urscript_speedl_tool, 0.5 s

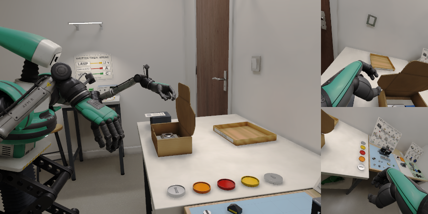R -155 232 618, 2 100 8, 96 1 -29, 26, tips 15 26 124, 21 67 126, 4 67 126, -12 68 122, -27 70 110. L 36 220 1235, 30 58 -76, -93 0 -37, 26, tips 15 -26 124, 24 -68 126, 6 -67 125, -10 -40 66, -21 -39 59. Base. Camera 407, -1 21 98, 100 4 0

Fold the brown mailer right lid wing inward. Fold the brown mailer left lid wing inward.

speedl(in_tool([0.206, 0.141, -0.004, 0.06, 0.62, -0.13]), a=5) # right
rq_move(185) # right
set_thumb([0.000, 0.000, 0.000]) # right
set_index([0.000, 0.000, 0.000]) # right
set_middle([0.000, 0.000, 0.000]) # right
set_ring([0.000, 0.000, 0.000]) # right
set_little([0.000, 0.000, 0.000]) # right
speedl(in_tool([0.033, -0.028, 0.005, 0.04, 0.01, -0.02]), a=5) # left
rq_move(184) # left
set_thumb([0.000, 0.000, 0.000]) # left
set_index([0.000, 0.000, 0.000]) # left
set_middle([0.000, 0.000, 0.000]) # left
set_ring([0.000, 0.000, 0.000]) # left
set_little([0.000, 0.000, 0.000]) # left
set_base([0.000, 0.000, 0.000])
